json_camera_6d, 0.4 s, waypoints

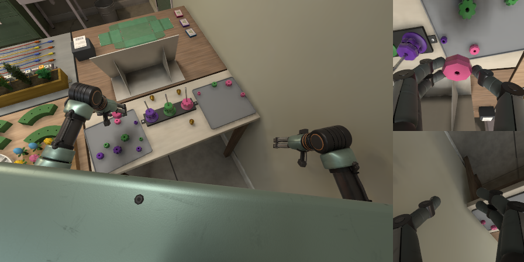R 375 57 688, 3 14 99, -99 -10 5, 57, tips 0 -38 146, 12 36 147, -12 36 146. L -373 -81 768, -7 15 99, -98 18 -9, 41, tips 0 30 145, 12 -28 147, -12 -29 146. Base. Camera 815, 0 -44 -90
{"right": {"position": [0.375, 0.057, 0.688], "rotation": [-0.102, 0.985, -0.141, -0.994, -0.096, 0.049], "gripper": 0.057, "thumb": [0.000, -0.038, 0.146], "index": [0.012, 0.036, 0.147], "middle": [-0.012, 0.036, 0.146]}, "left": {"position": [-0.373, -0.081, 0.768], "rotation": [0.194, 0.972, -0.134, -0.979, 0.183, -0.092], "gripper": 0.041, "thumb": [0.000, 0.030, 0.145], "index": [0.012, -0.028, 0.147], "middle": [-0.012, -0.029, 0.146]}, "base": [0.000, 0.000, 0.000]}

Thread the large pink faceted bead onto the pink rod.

{"right": {"position": [0.375, 0.057, 0.688], "rotation": [-0.102, 0.985, -0.141, -0.994, -0.097, 0.047], "gripper": 0.057, "thumb": [0.000, -0.038, 0.146], "index": [0.012, 0.036, 0.147], "middle": [-0.012, 0.037, 0.146]}, "left": {"position": [-0.275, -0.141, 0.749], "rotation": [0.049, 0.988, -0.144, -0.999, 0.045, -0.027], "gripper": 0.026, "thumb": [0.000, 0.019, 0.143], "index": [0.012, -0.019, 0.144], "middle": [-0.012, -0.020, 0.145]}, "base": [0.000, 0.000, -0.001]}
